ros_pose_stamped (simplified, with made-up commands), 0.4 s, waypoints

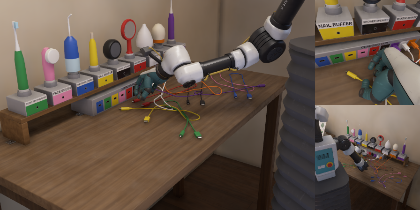R 419 -539 42, 51 -5 -86, -11 -99 0, 13, tips 17 27 106, 17 67 107, 6 44 75, -10 40 67, -21 39 60. Base. Camera 881 655 533, -38 -84 -38, -91 42 -1
pose: {position: {x: 0.4189, y: -0.5386, z: 0.0419}, orientation: {x: 0.963, y: -0.052, z: 0.265, w: 0.013}}
gripper: {position: 0.0132}
thumb: {thumb_x: 0.0172, thumb_y: 0.0271, thumb_z: 0.1059}
index: {index_x: 0.0175, index_y: 0.0669, index_z: 0.1072}
middle: {middle_x: 0.0064, middle_y: 0.0436, middle_z: 0.0747}
ring: {ring_x: -0.0098, ring_y: 0.0401, ring_z: 0.0665}
little: {little_x: -0.0214, little_y: 0.0393, little_z: 0.0596}
base: {forward: 0.0000, left: 0.0000, turn_left: 0.000}

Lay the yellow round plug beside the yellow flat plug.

pose: {position: {x: 0.4191, y: -0.5390, z: 0.0318}, orientation: {x: 0.963, y: -0.052, z: 0.265, w: 0.014}}
gripper: {position: 0.0134}
thumb: {thumb_x: 0.0172, thumb_y: 0.0269, thumb_z: 0.1060}
index: {index_x: 0.0174, index_y: 0.0670, index_z: 0.1072}
middle: {middle_x: 0.0064, middle_y: 0.0436, middle_z: 0.0748}
ring: {ring_x: -0.0099, ring_y: 0.0403, ring_z: 0.0660}
little: {little_x: -0.0212, little_y: 0.0393, little_z: 0.0597}
